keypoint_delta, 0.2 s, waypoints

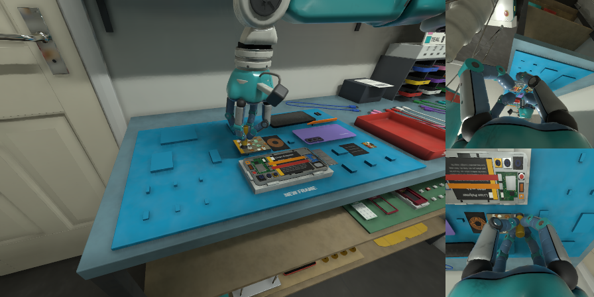R 47 180 314, -2 100 0, -88 -2 47, 7, tips 0 -10 122, 10 0 122, 0 11 123, -10 0 122. L -237 101 105, 40 91 12, -90 36 25, 6, tips 0 0 123, 19 0 91, 0 -19 91, -19 0 91. Base. Head -27 35. Camera 260, 0 57 82, 100 0 0

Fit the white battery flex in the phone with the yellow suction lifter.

R533501483495499503508500496t500522485i467500472m502468474r531500476 L500500500t500500501i500500500m500500501r500500500 B500500500 E500500
